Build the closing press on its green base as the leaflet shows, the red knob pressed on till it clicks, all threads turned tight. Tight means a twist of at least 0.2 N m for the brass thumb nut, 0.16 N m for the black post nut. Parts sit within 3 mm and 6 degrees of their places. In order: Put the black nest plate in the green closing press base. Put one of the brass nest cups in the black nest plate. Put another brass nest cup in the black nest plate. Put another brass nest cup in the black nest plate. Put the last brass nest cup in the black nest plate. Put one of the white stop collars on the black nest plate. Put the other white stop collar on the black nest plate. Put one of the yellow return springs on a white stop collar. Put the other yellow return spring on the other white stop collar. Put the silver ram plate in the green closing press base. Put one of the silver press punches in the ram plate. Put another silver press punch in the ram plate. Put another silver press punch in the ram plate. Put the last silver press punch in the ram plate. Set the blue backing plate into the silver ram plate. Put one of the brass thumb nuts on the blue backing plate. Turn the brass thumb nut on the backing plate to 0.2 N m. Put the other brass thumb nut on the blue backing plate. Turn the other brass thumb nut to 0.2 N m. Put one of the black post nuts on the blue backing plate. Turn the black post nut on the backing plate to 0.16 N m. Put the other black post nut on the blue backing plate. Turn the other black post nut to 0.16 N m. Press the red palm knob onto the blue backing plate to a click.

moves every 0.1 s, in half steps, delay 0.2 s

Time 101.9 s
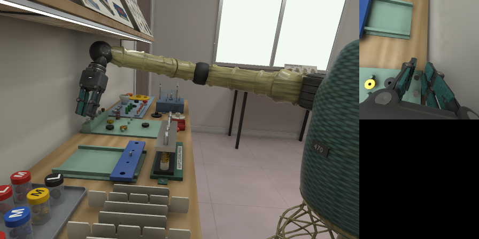C518 R419560440489588453403500522023e529526526

R500514500
hold
hold
R500500498500500500484
hold
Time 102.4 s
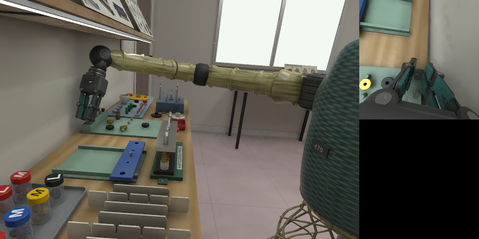C518 R419563441489588453403500522023e529527526

hold
hold
hold
hold
R500488500
R500476500
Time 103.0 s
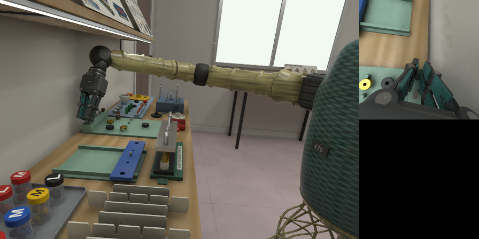C518 R419563441489588453403500522013e529527526

R500464498
R500460498
R502470498e498492498
R502484498e496502497
R509490497498500500500
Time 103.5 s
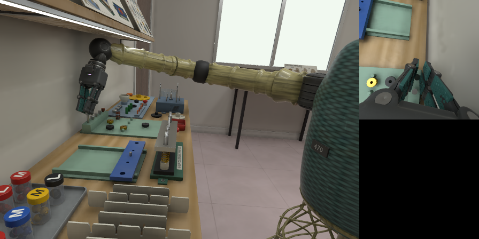C518 R419555440489588453403500522013e529524526

R522492491494498501500
R545498485488496502500
R564500478481496503500
R589504471479494505500e560528556
R609504464480492509500
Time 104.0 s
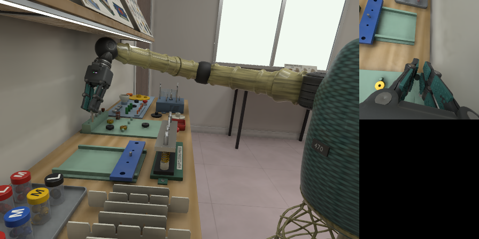C518 R428554437488583446402500521013e535526532

R616496457489492508500
R618480456499492508500
R615466451508492503500e531488523
R611454452515492496500e507486505
R606448454517490493500
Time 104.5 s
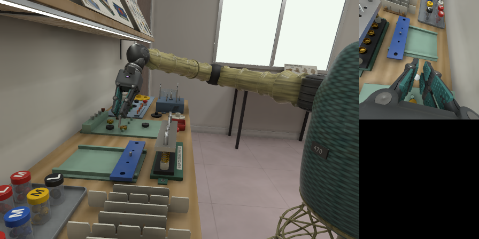C518 R459551426486579440401493515013e550527545

R605444451515488492500
R603446451513488492500e484468487
R596458454511488492500
R576484465507490493500
R557502474
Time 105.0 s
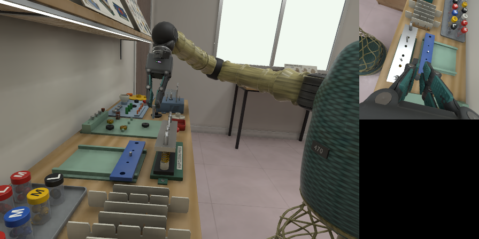C518 R489537413496587451400498504013e548518543

R532510487501496496500
R513510494
R503506496
R500502498
hold
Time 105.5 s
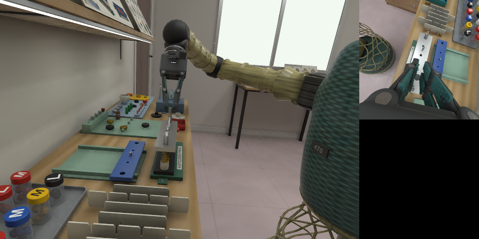C518 R496540410499588452400500502013e548518542

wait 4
R500502500
R500506500
R498510498
R498510498
R500510500
